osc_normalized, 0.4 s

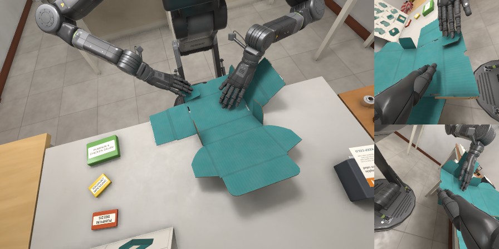R 243 -208 809, -1 -4 -100, 15 99 -4, 29, tips 55 104 74, 26 143 97, 5 153 103, -17 145 97, -40 122 86. L 312 88 812, -11 18 -98, -57 80 21, 30, tips 55 -104 74, 27 -144 97, 4 -154 101, -18 -146 97, -40 -123 86. Base. Camera 797 -138 1467, -49 -2 -87, 18 98 -12

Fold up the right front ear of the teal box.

[0.060, -0.183, 0.248, 0.096, -0.024, -0.059, 0.39, 0.000, 0.000, 0.000, 0.000, 0.000, 0.000, -0.003, 0.006, -0.010, 0.000, 0.000, 0.000, 0.000, 0.000, 0.000, 0.000, 0.000, 0.000, 0.000, 0.000, 0.000, 0.68, 0.000, 0.000, 0.000, 0.000, 0.000, 0.000, 0.000, 0.000, 0.000, 0.000, 0.000, 0.000, 0.000, 0.000, 0.000, 0.000, 0.000, 0.000]
